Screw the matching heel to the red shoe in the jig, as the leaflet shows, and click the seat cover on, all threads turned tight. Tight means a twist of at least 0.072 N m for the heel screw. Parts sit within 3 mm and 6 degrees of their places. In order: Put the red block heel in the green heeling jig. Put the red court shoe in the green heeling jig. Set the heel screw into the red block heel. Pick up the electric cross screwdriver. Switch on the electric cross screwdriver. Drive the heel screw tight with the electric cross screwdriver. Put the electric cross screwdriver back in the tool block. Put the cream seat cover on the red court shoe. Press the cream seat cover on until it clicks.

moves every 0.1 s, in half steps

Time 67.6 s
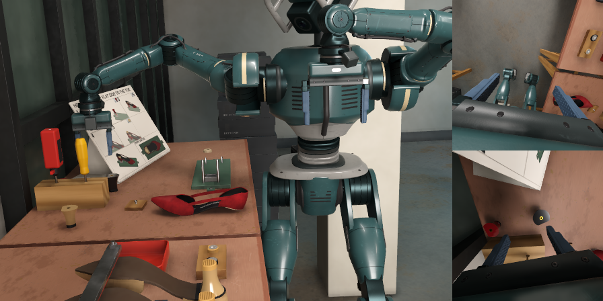C514 R395594637500600500599500515075e454520680 L556556533500600500400500507110e628512551

R415518512500494500500
R402522500500492500500
R401524486500492500500
R419524481502494501500
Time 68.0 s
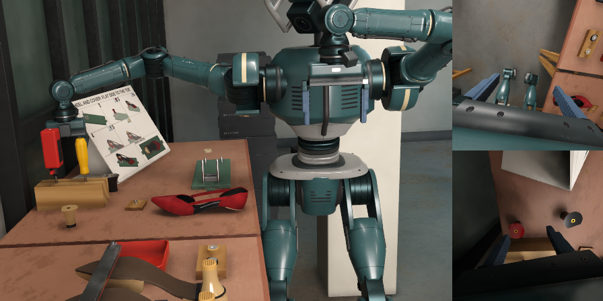C514 R374599636501600500598499520075e442529669 L555556533500600500400500507110e628512551

R441522484501496503500
R467522490
R487524494499498502500
R496516498
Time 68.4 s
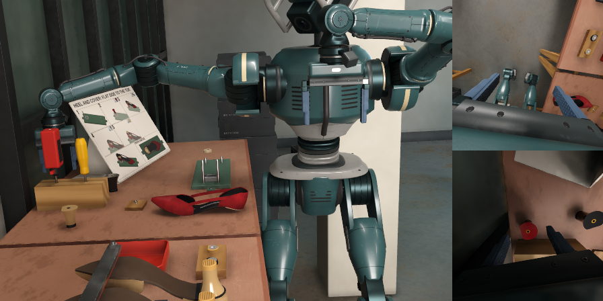C514 R368604634500600500598500522075e437534660 L556556533500600500400500507110e628512551

hold
hold
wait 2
R502508496500502500500
R505518494500504500500
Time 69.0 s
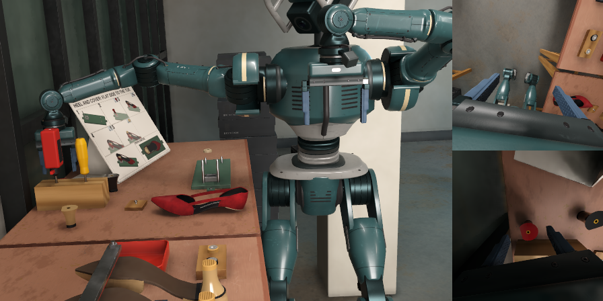C514 R368606634500600500598500521075e437534660 L556556533500600500400500507110e628512551

R507526490500504500500
R504532491500504500479
R502532495
R501528498
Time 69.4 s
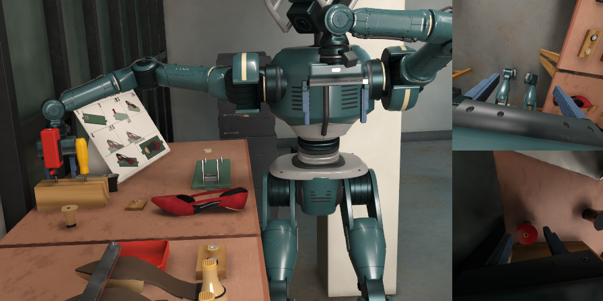C514 R369612632500600500598500519058e436536659 L555557533500600500400500507110e628512551

R500524500
R500522500
R500512500
hold
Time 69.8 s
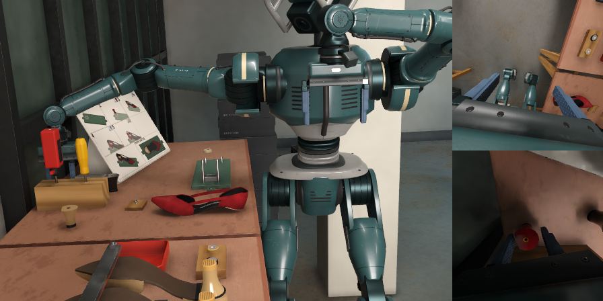C514 R369616632500600500598500519054e436537659 L555556533500600500400500507110e628512551

R499500502
R500500500500500500460
R500500500500500500460
R500500500500500500460
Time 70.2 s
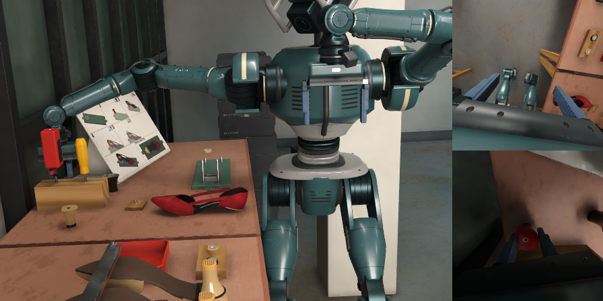C514 R369616632500600500598500519040e436537659 L556556533500600500400500507110e628512551

R500500500500500500460
R500500500
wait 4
R500488500
R502474501
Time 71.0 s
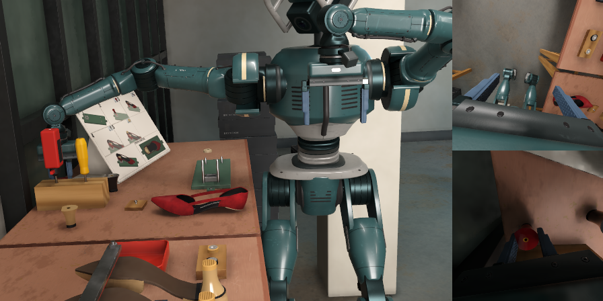C514 R369615632500600500598500519039e436537659 L555556533500600500400500507110e628512551

R510460507500502500500
R521452512500504500500
R545448522500508500500
R570450529500512500500
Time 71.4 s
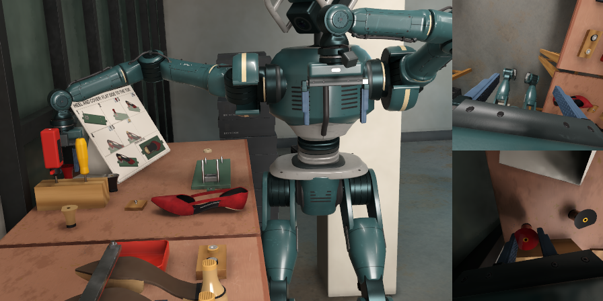C514 R376604636500600500599500515039e440531666 L555557533500600500400500507110e628512551

R593460522500514500500
R609472505500516500500
R619486484501516498500
R623494465499514497500
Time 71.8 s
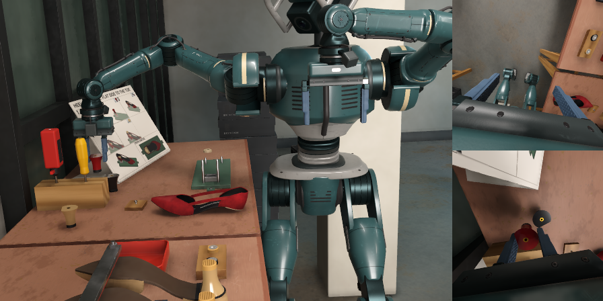C514 R400599635499600501600501503039e454521680 L556556533500600500400500507110e628512551

R622504452499514497500
R617508441499514497500
R602510434498514499500
R584510435498512499500
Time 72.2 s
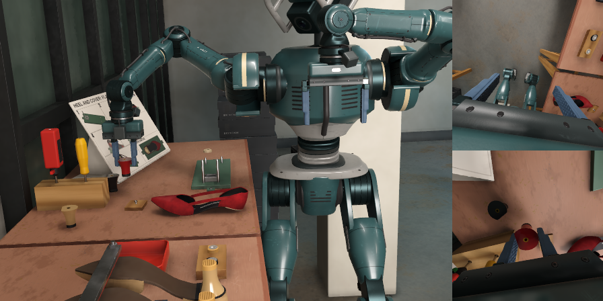C514 R421600625499600501600501494039e459514682 L556556533500600500400500507110e628512551

R560508446499508497500
R537506457499506497500
R525504463498506499500
R523502460500506500500
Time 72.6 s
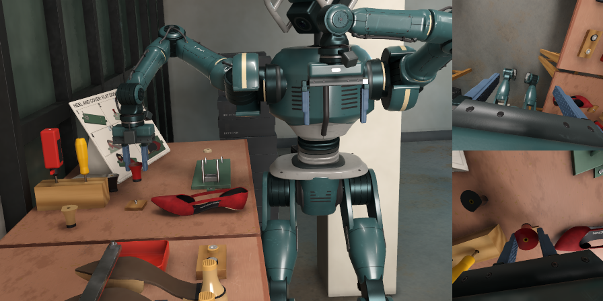C514 R430601615500600500599500489039e455513678 L555556533500600500400500507110e628512551

R519498438500508500500
R511494417498512499500
R496490412498512499500
R483486420500512500500
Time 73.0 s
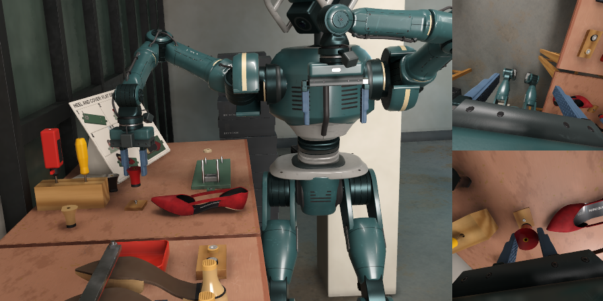C514 R432599597500600500598500480039e446516667 L556556533500600500400500507110e628512551

R482488442500508500500
R488494464498504499500
R492496483
hold
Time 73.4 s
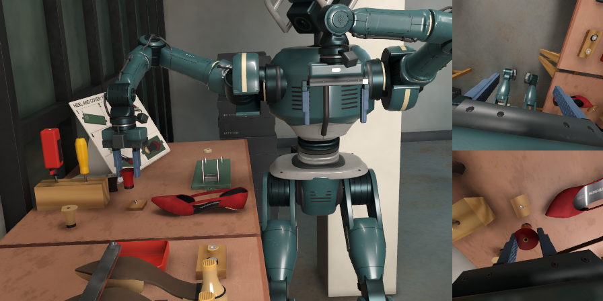C514 R429598590501600500597499477039e441519660 L556556533500600500400500507110e628512551

R500500500
hold
hold
B500502495
B501504487
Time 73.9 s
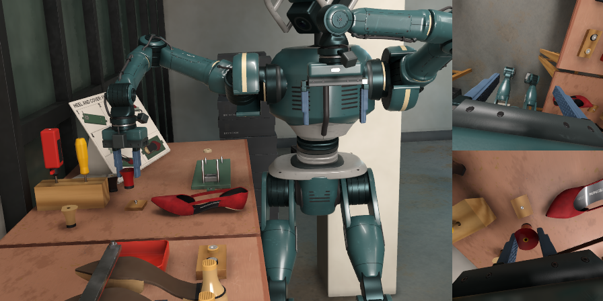C514 R429598591500600500597500476039e441519661 L555557533500600500400500508110e628512551

B503507477
B504510468
B504513460
B505515452
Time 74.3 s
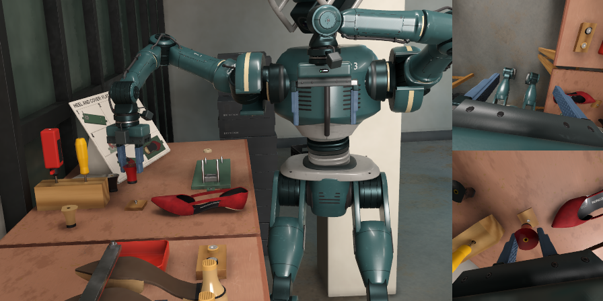C514 R430598603500600500594500466039e448519670 L549557533500600500402500518110e623512544

B506517444
R500500500502500501500 B507519437
B508521432
B509523428
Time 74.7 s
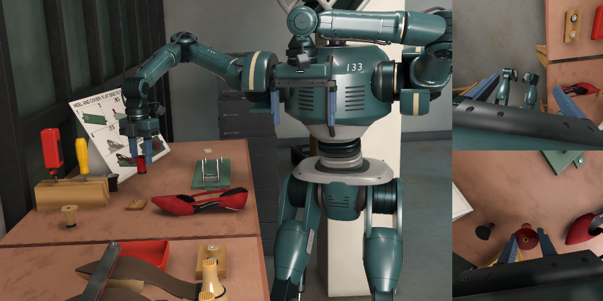C514 R434598626500600500586500449039e463519687 L537556534500600499407500537110e613512531

B509524424
B509524421
B510524419
B510525418
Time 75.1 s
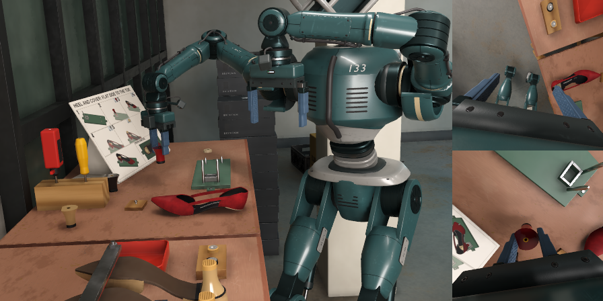C514 R445598653500600500571500430039e488519705 L523556539500600499418500558110e596512517

B510525419
B509524421
B509523424
B509522428
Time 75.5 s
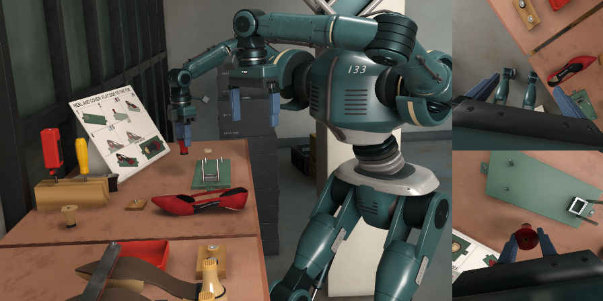C514 R462598675500600500553500415039e516519716 L511556546500600499434500575110e577512508

B508521433
B507519438
B506517445
B505515452
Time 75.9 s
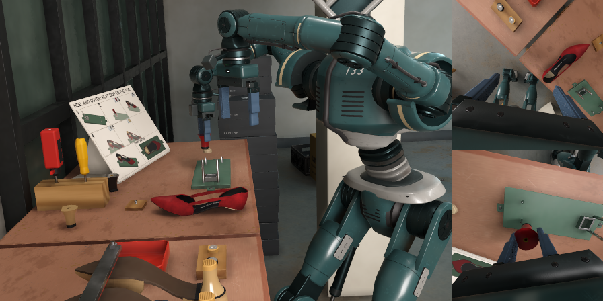C514 R478598689500600500536500407039e540519720 L503556553500600499449500586110e560512504

B504512461
B503509469
B502507478
B502504488
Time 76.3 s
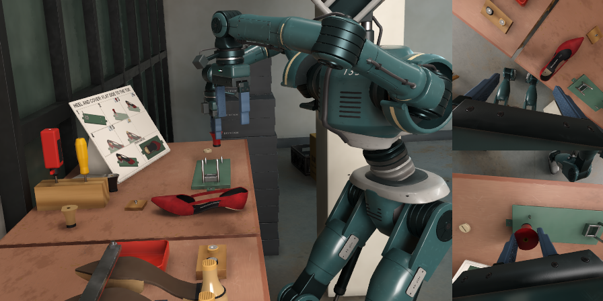C514 R486598695500600500529500404039e552519720 L500556557500600499456500590110e551512504

hold
hold
hold
hold
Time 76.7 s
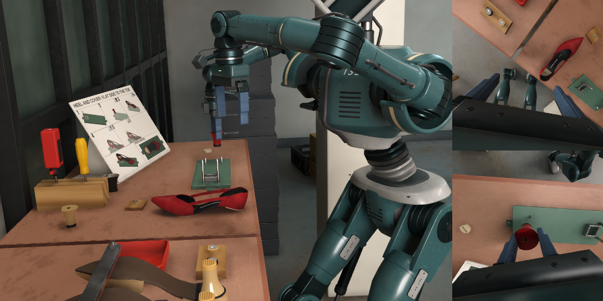C514 R486598695500600500528500404039e553519720 L499556557500600500457500590110e550512503

hold
R498500490500502500500
R497500477500504500500
R497502457500508500500
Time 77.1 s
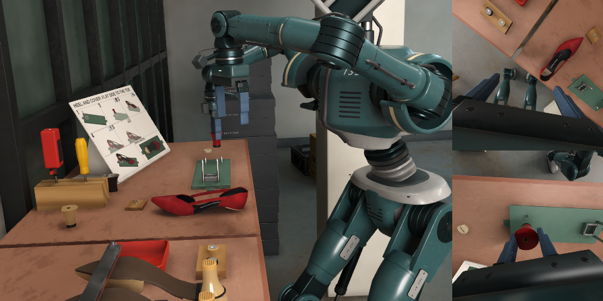C514 R486598693500600500527500404039e552520720 L499556557500600500457500590110e550512503

R495502443500510500500
R493502447500510500500
R496502456498508499500
R497500463497506501500
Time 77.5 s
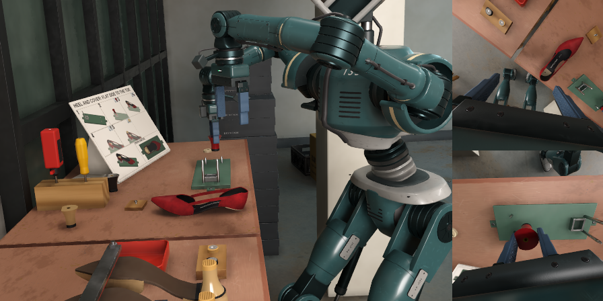C514 R485598681501600500519500402039e546522720 L499556557500600500457500590110e550512503

R497500463499506502500
R497502459500506500500
R496502456500508500500
R496500461500508500500
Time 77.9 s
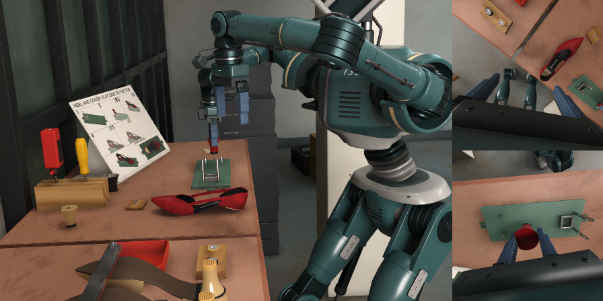C514 R484599673500600500515500401039e540526720 L499556557500600500457500590110e550512503

R497500468500506500500
R497502463500506500500
R496502456499508502500
R496502461500508500500
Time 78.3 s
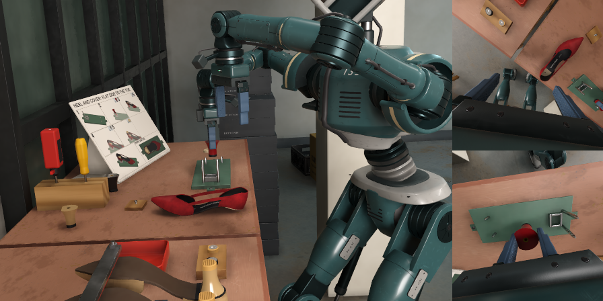C514 R483599664500600500509500400039e534531719 L499557557500600500457500590110e550512503

R498500466498506499500
R497500459498506499500
R495502447500510500500
R494504445500510500500
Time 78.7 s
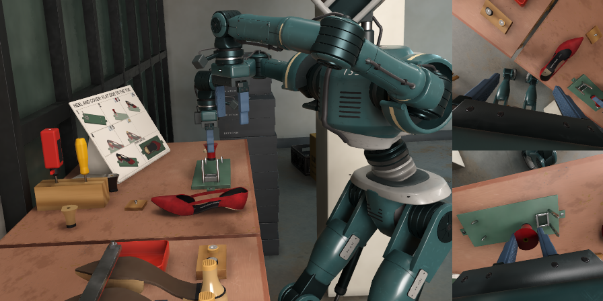C514 R482599656501600500504500400039e526539717 L499556557500600500457500590110e550512503

R495506452499508502500
R498510471499506502500
R499514487
R499512497
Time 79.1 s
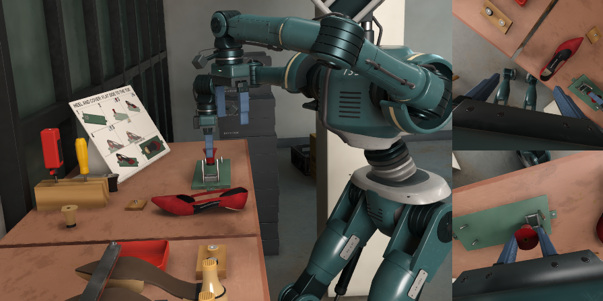C514 R482602649500600500499500400039e520547714 L499556557500600500457500590110e550512503

hold
hold
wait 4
R501508494
R502516486501498498500
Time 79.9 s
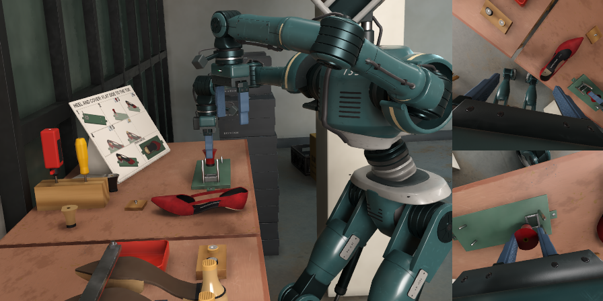C514 R481602648500600500499500400039e519547714 L499556557500600500457500590110e550512503

R502524481
R501528483500498500500
R500526489
R501522494
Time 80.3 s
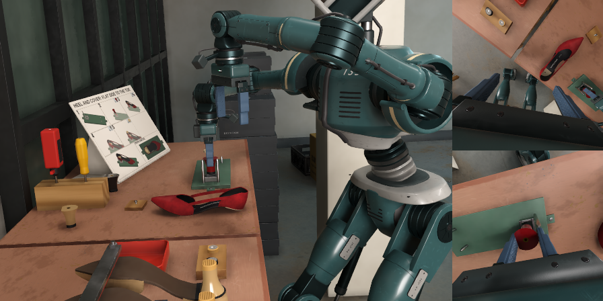C514 R482607645500600500501500400039e516552712 L499556557500600500457500590110e550512503

R501518498
R500518500
R500516500
R500512500
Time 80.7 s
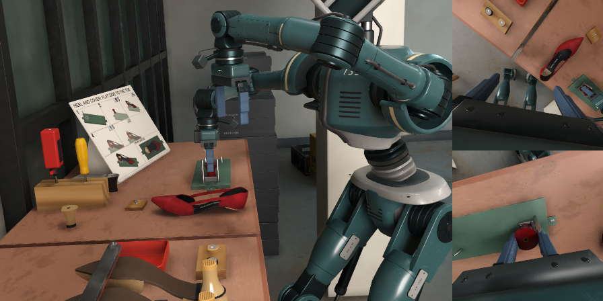C514 R482611645500600500501500400039e516553711 L499556557500600500457500590110e550512503

R500508500
hold
hold
R500502500500500500514
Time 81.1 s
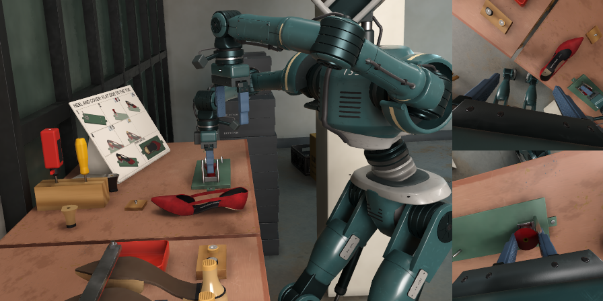C514 R482613645500600500501500400039e516553711 L499556557500600500457500590110e550512503

hold
hold
hold
R500498500 L500498500
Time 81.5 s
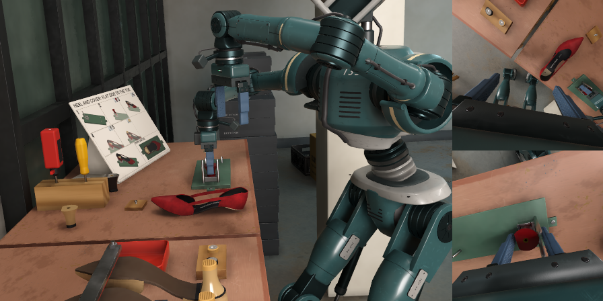C514 R482613645500600500501500400053e516553711 L499556557500600500457500590110e550512503

R500488500 L500488500
R500472500 L500476500
R500450500 L503466497
R500436500500498500540 L507462494
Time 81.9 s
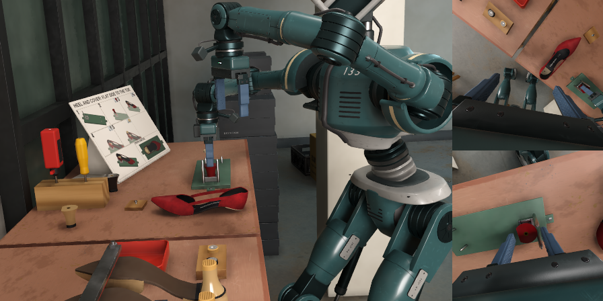C514 R482605645500600500501500400053e516552711 L500551557500600500457500590110e551510504

R502444496501492498540 L514478489
R504460491501484498538 L519500482
R509480480502468496500 L521514479
R514494469502452495500 L523520478
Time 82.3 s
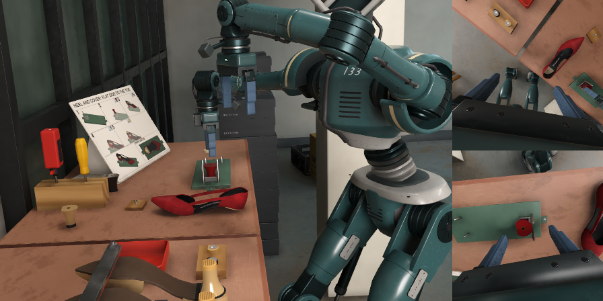C514 R483598642502600501519501402089e514553710 L504551553500600500457500590110e554510500

R516502459502438495500 L527528475
R518502455503428493500e458532457 L528532471
R520500456503428493500 L526526477
R516498459504434495500e462512459 L522520481
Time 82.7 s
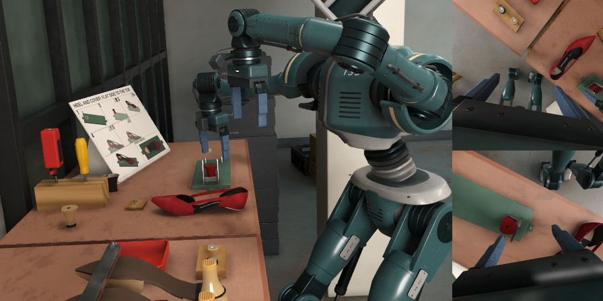C514 R487598632505600505565500424095e505560701 L509557548499600500457500590110e558513493

R512500468503448497500e470498469 L525524478
R508500477503462497500e479492479 L531530470
R507500484502472496500e485490484 L528528473
R507500485501476498500e488488488 L520522480
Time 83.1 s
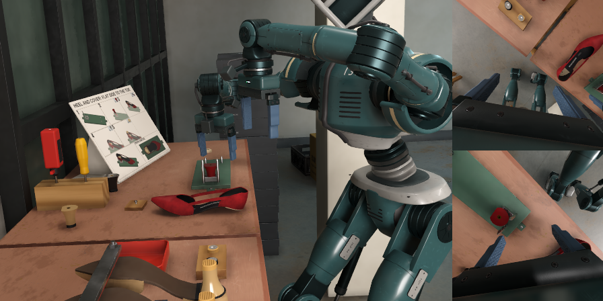C514 R489598628505599509584500446095e500559695 L515563542499600500457500590110e564516487

R506500481503468499500e482486481 L522524479
R510500474505456498500e474482471 L529528474
R514500465505444498500e469476462 L528528473
R514500465505440498500e471478463 L523524478
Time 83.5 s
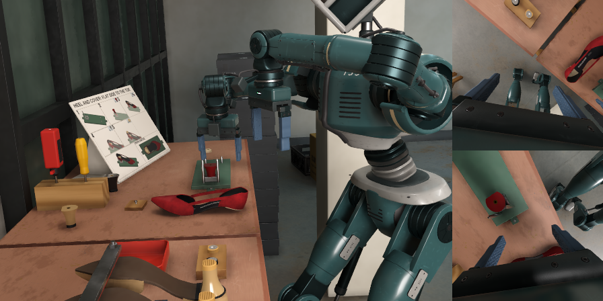C514 R491598621503599514598500479095e495555689 L521568537500600500457500590110e569519481

R510500472504450500500e477480468 L523522478
R508500477504464500500e482484472 L527526475
R506500483503474499500e488488479 L534534469
R505500485502476501500e489486480 L540540465
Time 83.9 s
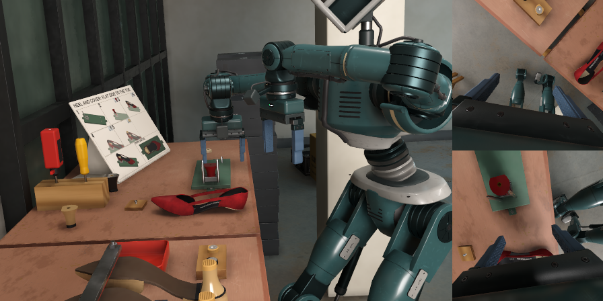C514 R493598617499599516600500505095e490552683 L527575531500600500457500590110e576523476

R505498478502466501500e487480476 L533532471
R509498471504454502500e483476466 L522520481501500498500
R511500466505444502500e480474456 L509510491
R512500464505442502500
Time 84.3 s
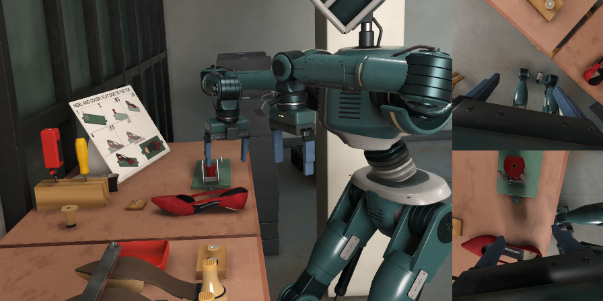C514 R495597610491598518591501541095e487547676 L531579527500600500457500590110e582527473

R509500469504452502500
R506500476504464502500e489488471
R504500482502474501500e495476478
R503500484502476501500e496482480
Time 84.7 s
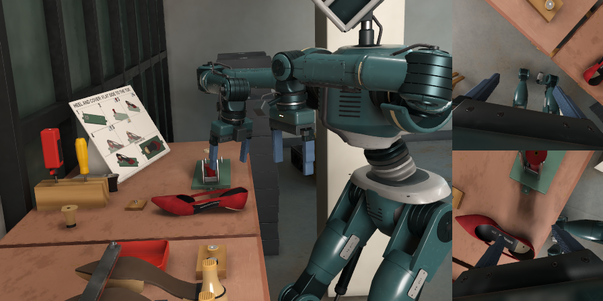C514 R496598605486597517578500563095e484544669 L531579527500600500457500590110e582526473

R507500479503466503500e494492475
R510498467503452503500e491494465 L500498500
R513498457502436505500e493496457
R513500451504428506500e492492459
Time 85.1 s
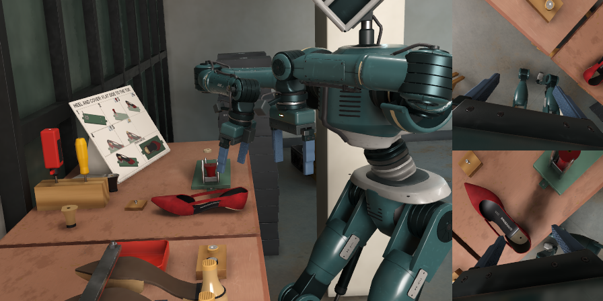C514 R498597598477597512547501588095e483542662 L531579528500600500457500590110e582526473

R513500451504428506500 Le502498501
R512498453501434507500
R512502464500450504500
R508510477501466503500
